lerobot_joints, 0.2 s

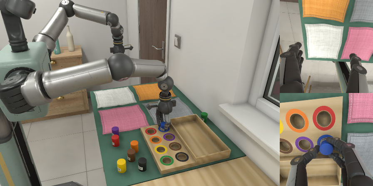R joints 103 7 -126 62 -65 27 57, 656 -104 55, 0 0 -100, 0 100 0, 33, tips 0 -26 145, 23 9 147, 0 25 146, -23 8 146. L joints -36 136 36 102 -71 32 -134, 520 356 227, 0 0 -100, 0 -100 0, 126, tips 0 76 145, 23 -74 147, 0 -74 147, -23 -74 147. Torso joints 677. Base. Camera 298 -966 721, 23 86 -46, 96 -27 -2
{"right_j1.pos": 103.0, "right_j2.pos": 6.9, "right_j3.pos": -126.1, "right_j4.pos": 61.7, "right_j5.pos": -64.5, "right_j6.pos": 27.2, "right_j7.pos": 56.8, "right_grip.pos": 26, "right_thumb_x.pos": 0.0, "right_thumb_y.pos": -25.6, "right_thumb_z.pos": 144.7, "right_index_x.pos": 23.0, "right_index_y.pos": 9.4, "right_index_z.pos": 146.9, "right_middle_x.pos": 0.0, "right_middle_y.pos": 24.7, "right_middle_z.pos": 146.0, "right_ring_x.pos": -23.0, "right_ring_y.pos": 7.7, "right_ring_z.pos": 146.4, "left_j1.pos": -36.4, "left_j2.pos": 136.0, "left_j3.pos": 35.7, "left_j4.pos": 102.2, "left_j5.pos": -70.9, "left_j6.pos": 32.2, "left_j7.pos": -134.1, "left_grip.pos": 100, "left_thumb_x.pos": 0.0, "left_thumb_y.pos": 75.7, "left_thumb_z.pos": 144.9, "left_index_x.pos": 23.0, "left_index_y.pos": -74.1, "left_index_z.pos": 146.5, "left_middle_x.pos": 0.0, "left_middle_y.pos": -74.1, "left_middle_z.pos": 146.5, "left_ring_x.pos": -23.0, "left_ring_y.pos": -74.1, "left_ring_z.pos": 146.5, "t1.pos": 677.1, "forward.pos": 0.0, "left.pos": 0.0, "turn_left.pos": 0.0}

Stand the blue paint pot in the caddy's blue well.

{"right_j1.pos": 102.6, "right_j2.pos": 7.0, "right_j3.pos": -126.1, "right_j4.pos": 61.7, "right_j5.pos": -64.3, "right_j6.pos": 26.9, "right_j7.pos": 56.9, "right_grip.pos": 14, "right_thumb_x.pos": 0.0, "right_thumb_y.pos": -17.5, "right_thumb_z.pos": 142.5, "right_index_x.pos": 23.0, "right_index_y.pos": 3.9, "right_index_z.pos": 144.8, "right_middle_x.pos": 0.0, "right_middle_y.pos": 21.4, "right_middle_z.pos": 145.2, "right_ring_x.pos": -23.0, "right_ring_y.pos": 3.9, "right_ring_z.pos": 144.7, "left_j1.pos": -36.4, "left_j2.pos": 136.1, "left_j3.pos": 35.7, "left_j4.pos": 102.2, "left_j5.pos": -70.9, "left_j6.pos": 32.2, "left_j7.pos": -134.2, "left_grip.pos": 100, "left_thumb_x.pos": 0.0, "left_thumb_y.pos": 75.7, "left_thumb_z.pos": 144.9, "left_index_x.pos": 23.0, "left_index_y.pos": -74.1, "left_index_z.pos": 146.5, "left_middle_x.pos": 0.0, "left_middle_y.pos": -74.1, "left_middle_z.pos": 146.5, "left_ring_x.pos": -23.0, "left_ring_y.pos": -74.1, "left_ring_z.pos": 146.5, "t1.pos": 677.1, "forward.pos": 0.0, "left.pos": 0.0, "turn_left.pos": 0.0}
